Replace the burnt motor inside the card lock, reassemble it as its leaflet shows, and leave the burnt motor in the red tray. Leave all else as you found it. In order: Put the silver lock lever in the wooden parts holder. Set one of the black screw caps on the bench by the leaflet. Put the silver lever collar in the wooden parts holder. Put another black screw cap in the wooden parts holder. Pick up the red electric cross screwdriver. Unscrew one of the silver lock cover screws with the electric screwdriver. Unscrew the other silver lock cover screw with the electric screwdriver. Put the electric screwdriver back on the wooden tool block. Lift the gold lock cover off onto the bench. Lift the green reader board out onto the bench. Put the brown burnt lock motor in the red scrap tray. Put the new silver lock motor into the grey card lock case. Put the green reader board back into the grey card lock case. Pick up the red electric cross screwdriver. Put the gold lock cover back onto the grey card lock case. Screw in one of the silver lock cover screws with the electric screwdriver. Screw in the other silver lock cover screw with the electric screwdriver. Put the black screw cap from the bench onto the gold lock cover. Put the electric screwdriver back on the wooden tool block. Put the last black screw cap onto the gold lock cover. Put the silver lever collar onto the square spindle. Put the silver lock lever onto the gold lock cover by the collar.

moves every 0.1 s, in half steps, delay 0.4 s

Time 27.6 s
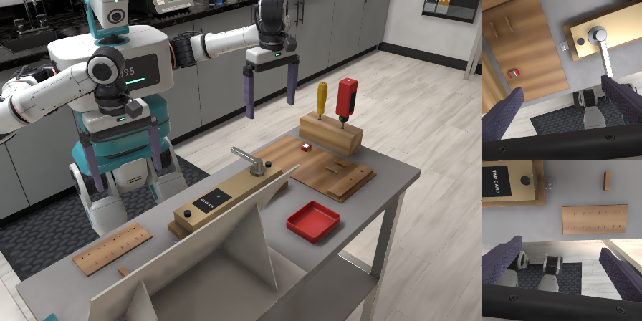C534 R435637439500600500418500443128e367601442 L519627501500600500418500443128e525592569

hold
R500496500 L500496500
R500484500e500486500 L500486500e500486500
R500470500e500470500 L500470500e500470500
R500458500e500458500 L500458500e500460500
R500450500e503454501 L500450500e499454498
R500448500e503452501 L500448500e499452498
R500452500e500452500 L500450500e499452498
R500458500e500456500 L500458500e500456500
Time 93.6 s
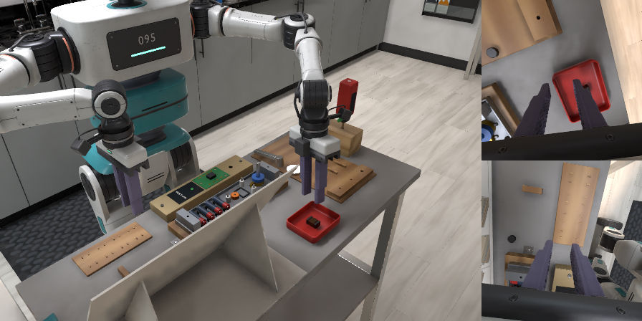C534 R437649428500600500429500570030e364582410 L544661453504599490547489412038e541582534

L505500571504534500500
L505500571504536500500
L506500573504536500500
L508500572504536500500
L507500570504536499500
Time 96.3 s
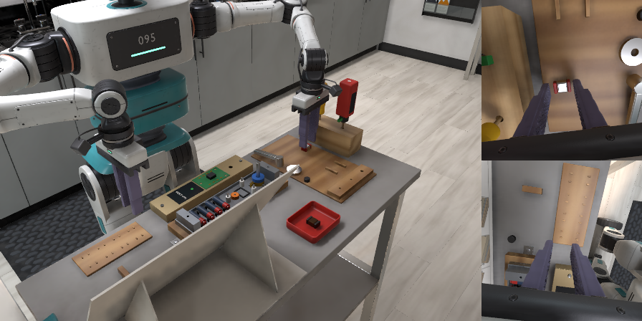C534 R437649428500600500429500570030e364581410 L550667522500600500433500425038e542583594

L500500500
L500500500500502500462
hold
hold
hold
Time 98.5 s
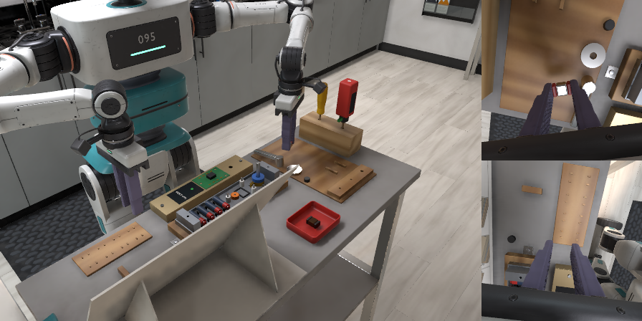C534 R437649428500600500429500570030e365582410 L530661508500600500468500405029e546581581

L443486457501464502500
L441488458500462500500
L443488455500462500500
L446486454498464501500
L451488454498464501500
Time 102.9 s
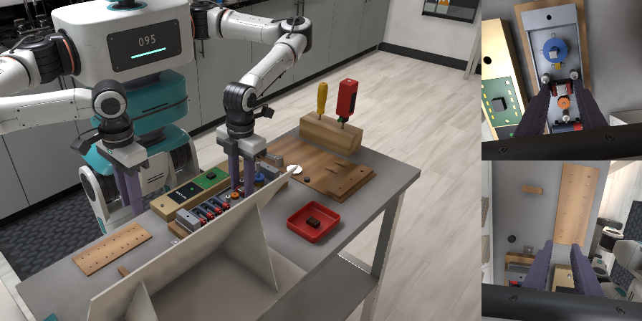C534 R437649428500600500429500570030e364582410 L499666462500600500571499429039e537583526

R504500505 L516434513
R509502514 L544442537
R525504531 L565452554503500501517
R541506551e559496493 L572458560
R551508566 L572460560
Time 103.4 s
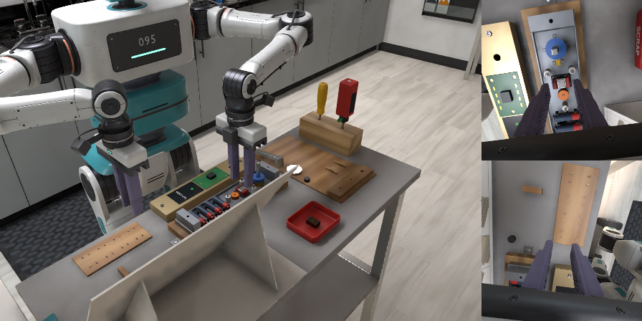C534 R438649428500600500429500570030e365582410 L500654464500600499571499429039e538578528

R559510576 L572458560
R561514582 L572460560
R563512581 L574460560e509484580
R563512581 L572460560
R563512581 L574458560
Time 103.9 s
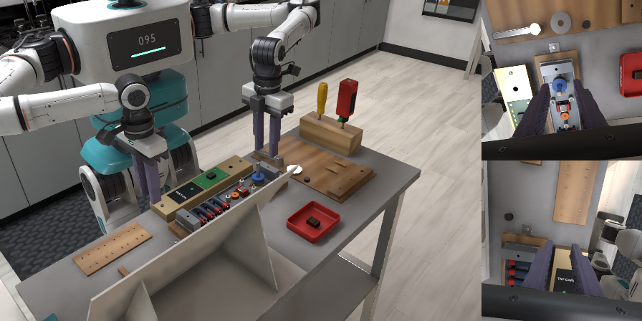C534 R449651442500600500429500570030e382583409 L519642479500600500571500429056e546573550

R563512581 L574460560
R563510581 L572460560
R559514576 L572458560
R551520566 L572460560
R537526546 L573460558
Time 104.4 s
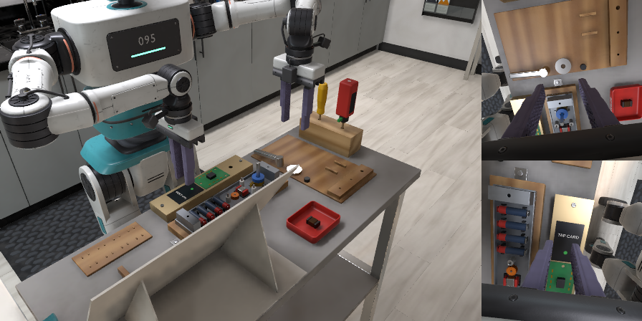C534 R466655465499600500429500570030e410586415 L539631496500600500571500429056e547571570

R517528522 L573458558
R504520505 L571458559e490490531
R500508500e497498497 L571458559499498498500
L569466557
L563478553
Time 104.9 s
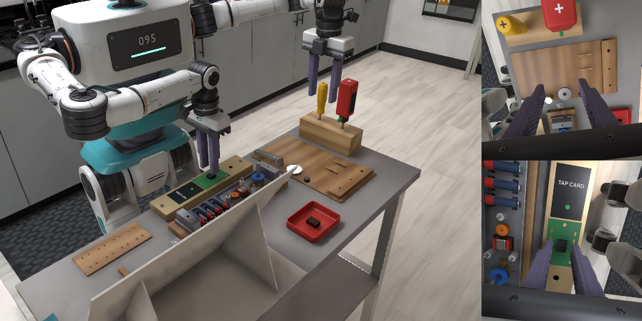C534 R477660479499600499429500570030e426589425 L559619512499600500571501429056e545571583

L546494536
L523512515
L506518504
L500512500
hold
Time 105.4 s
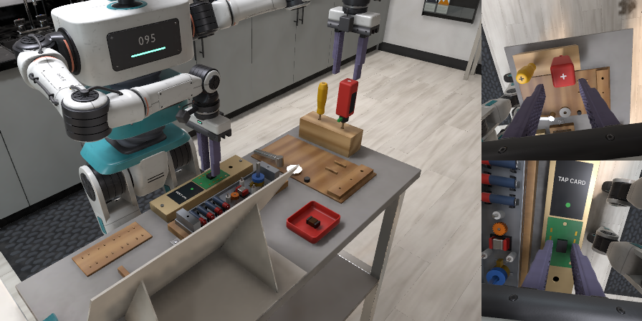C534 R478661479500600500429500570030e426589425 L576612526499600499571500430056e543570589

hold
hold
R500510500 L501506497503500501500
R500518500 L503518497
R500522500 L503538497503502501500
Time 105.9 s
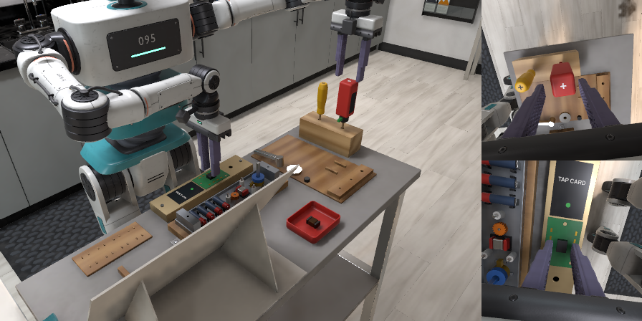C534 R477661479500600500429500570030e426589425 L577615527500600500571500430056e543571590

R500518500500500500470 L500558500
R500512500 L499570503
L498574501
L500572500
L500564500
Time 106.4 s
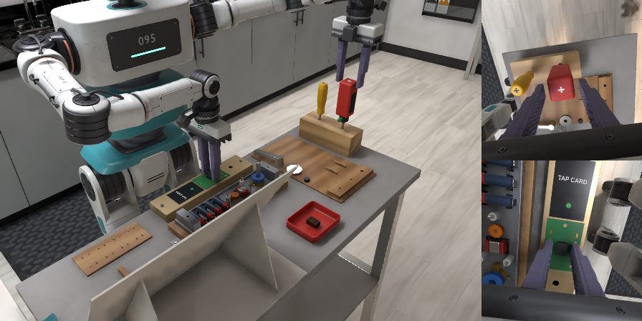C534 R477665479500600500429500570030e426591425 L577622526499600502571502429056e543573589

L500546500
L500528500
L500512500
hold
hold
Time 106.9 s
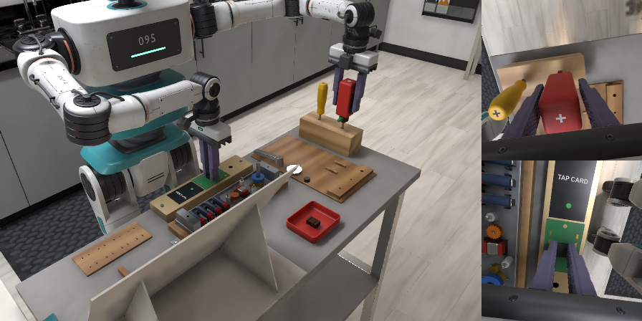C534 R477666479500600500429500570017e426592425 L577640526499600502571502429056e543578592

L500500500500500500460
L500500500500500500460
L500500500500500500460
L500500500500500500460
L500500500500500500490
L500500500500500500490
L500500500500500500490
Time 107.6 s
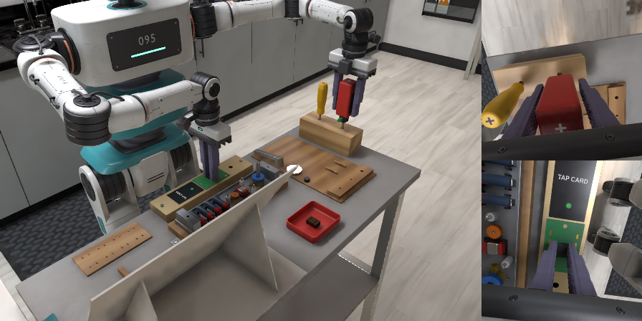C534 R477666479500600500429500570017e426592425 L577642526499600502571502429042e543578592

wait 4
R500486500
R503472497
R520458480
R540454459
R559460441
R568472432
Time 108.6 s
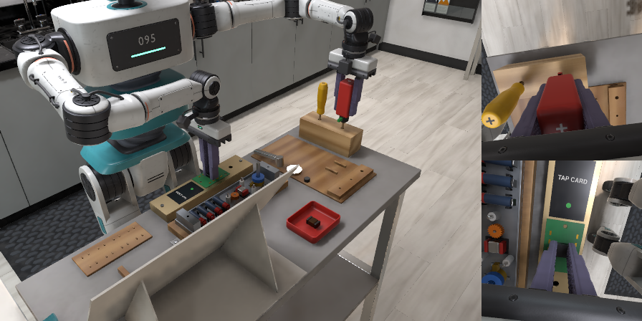C534 R478663479500600500429500570017e426590425 L577642526499600502571502429042e543578592

R563486436
R551496449499502498500
R532510471
R513522489
R502518499
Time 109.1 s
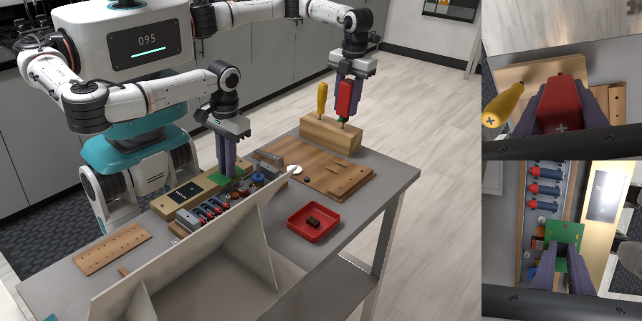C534 R492654464499600501429499570017e428585426 L577642526499600502571502429042e543578592

R500506500
hold
hold
R500504500
R500508500
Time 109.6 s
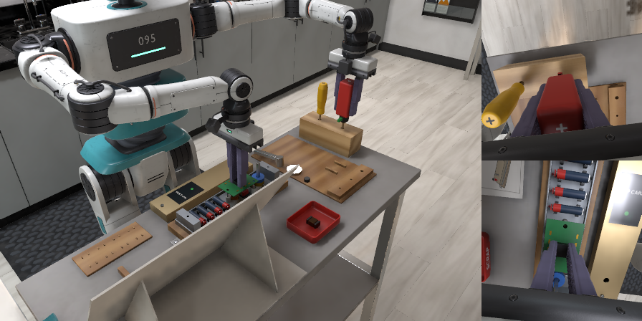C534 R497657460500600500430500571017e429586427 L577642526499600502571502429042e543578592

R501516502
R499520503
R500520500
R500514500
R500508500
hold
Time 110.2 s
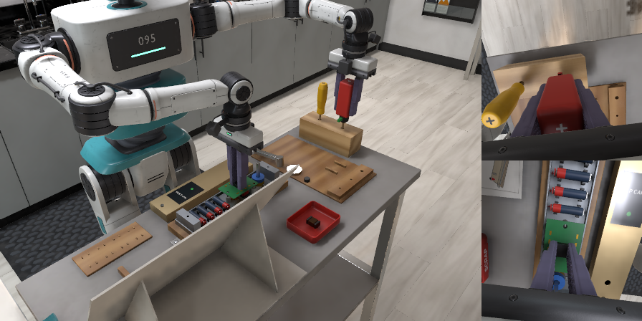C534 R496660460500600500430500571017e429588427 L577642526499600502571502429042e543578592

hold
R500502500500500500515
R500502500500498500513
hold
R500502500500500500500
R500496500
R500484500
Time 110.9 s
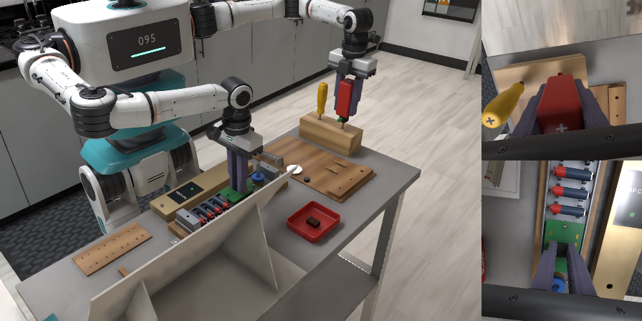C534 R497662460500600500430500571017e429589428 L577642526499600502571502429042e543578592

R495468504
R483456511
R462458523500500500540
R435474537500500500540
R420494549500500500540
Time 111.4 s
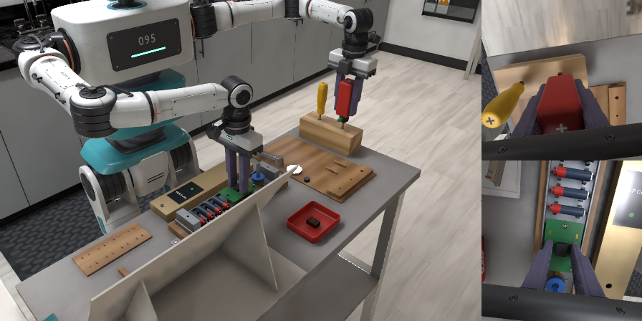C534 R496660460500600500429500571030e429587427 L577642526499600502571502429042e543578592

R417508551501500502540
R433528543501500502536
R457550527
R476554515
R489542506
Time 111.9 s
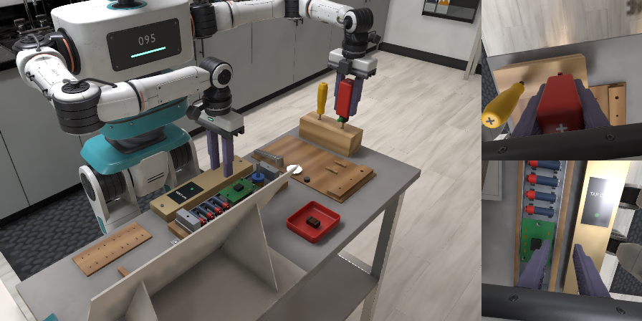C534 R481653470501600499429501571060e422585422 L577642526499600502571502429042e543578592

R498524501
hold
hold
hold
R500500500
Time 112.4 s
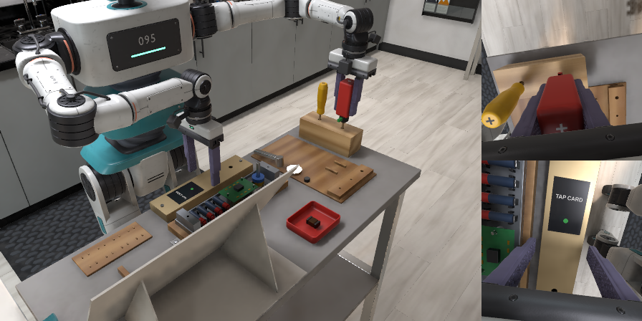C534 R473664475500600500429500571085e421591421 L577642526499600502571502429042e543578592

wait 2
R500514500
R500526500
R500530500
R500528500
R500518500
hold
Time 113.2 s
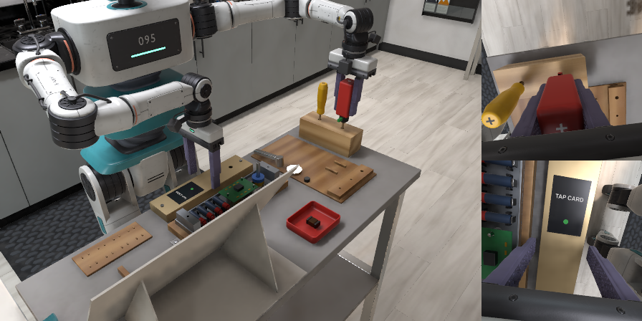C534 R473666475500600500429500571085e421592422 L577642526499600502571502429042e543578592

hold
R500500500500500500460
R500500500500502500460
R500500500500502500460
R500500500500500500460
R500500500500500500490
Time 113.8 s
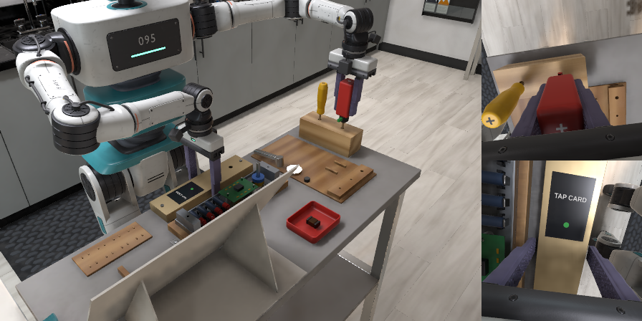C534 R473671475500600500429500571085e421594422 L577642526499600502571502429042e543578592

R500500500500500500490
R500500500500500500490
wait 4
R500488500
R502470499
R507444495
R511422489
R522412479
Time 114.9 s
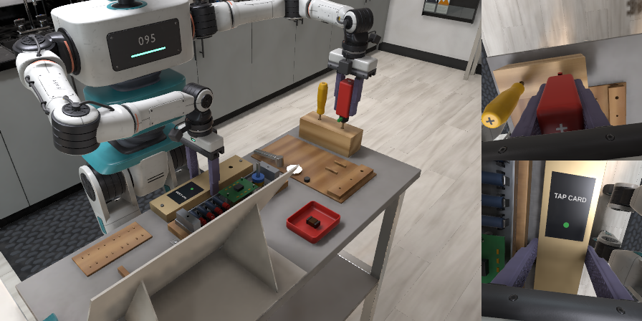C534 R473671475500600500430500571074e421594422 L577642526499600502571502429042e543578592

R535414463
R552434446
R563458436
R562478438500500500500
R551492449
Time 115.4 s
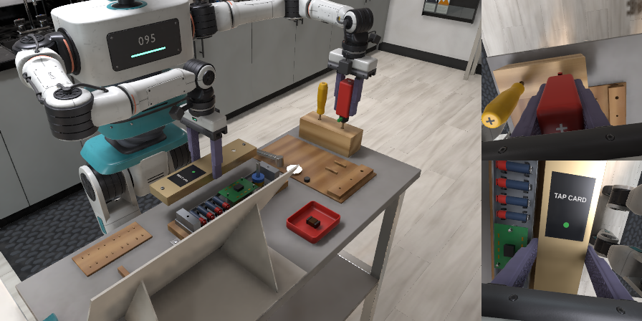C534 R478651470500600500430500571074e421584421 L577642526499600502571502429042e543578592

R531516469
R513534489
R502538499
R500530500
R500516500
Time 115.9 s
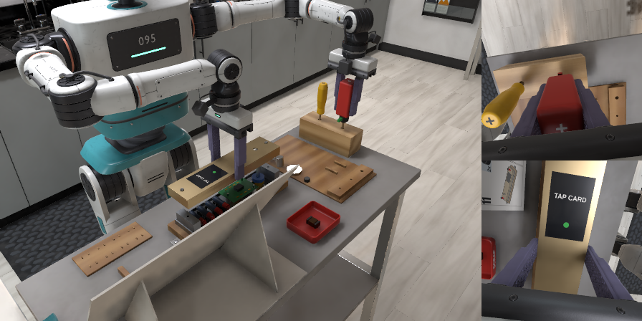C534 R492647456499600500430499571074e424581423 L577642526499600502571502429042e543578592

hold
hold
hold
hold
R500502500
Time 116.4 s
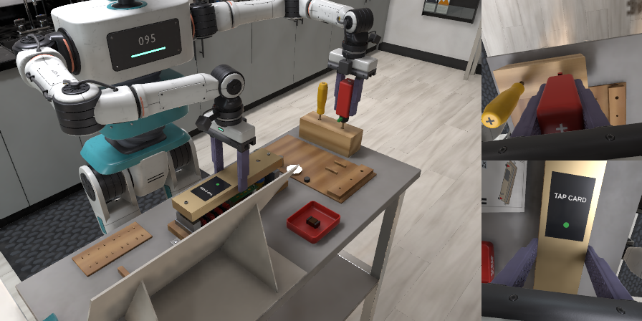C534 R492653456500600500430500571074e424585423 L577642526499600502571502429042e543578592

R501506502
R501508502
R500508500
R500510500
R500510500
R500508500
R500508500
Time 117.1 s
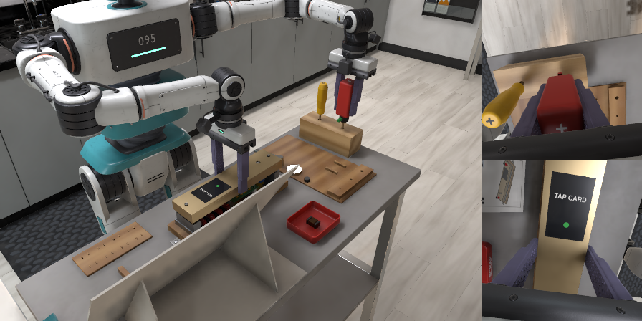C534 R492655456500600500430500571074e424586423 L577642526499600502571502429042e543578592

R500510500
hold
hold
R500498500
hold
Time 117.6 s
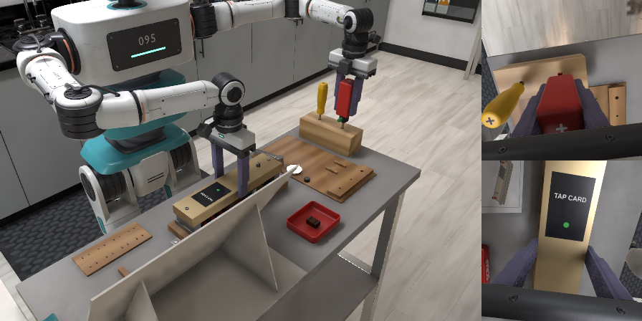C534 R492658456500600500430500571074e424587424 L577642526499600502571502429042e543578592

hold
R500502500
R500506500
R498508501
R500508500
R500506500
R500504500
hold
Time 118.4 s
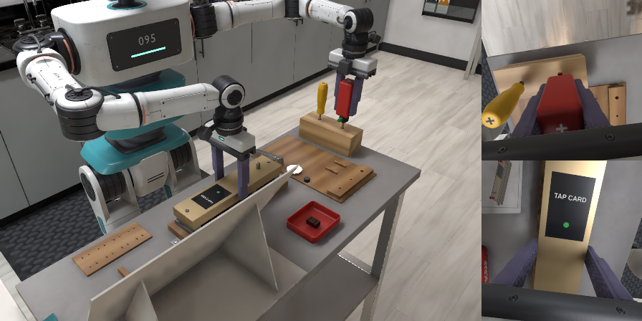C534 R492660456500600500430500571074e424588424 L577642526499600502571502429042e543578592

R500500500
R500502500
R500506500
R500506500
hold
